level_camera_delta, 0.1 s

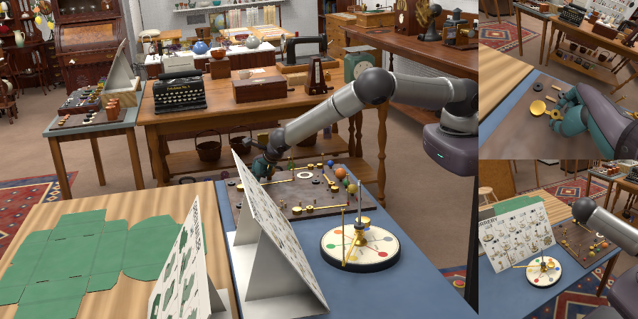R -14 708 1570, -34 94 -5, -14 0 99, 10, tips 15 28 125, 16 61 126, 7 44 74, -10 40 66, -21 39 60. Base. Camera 736, -3 36 93, 100 9 0

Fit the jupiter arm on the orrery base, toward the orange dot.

R500500500500500500490t501515496i501490496m500500497r500500497l501500498 B500500500
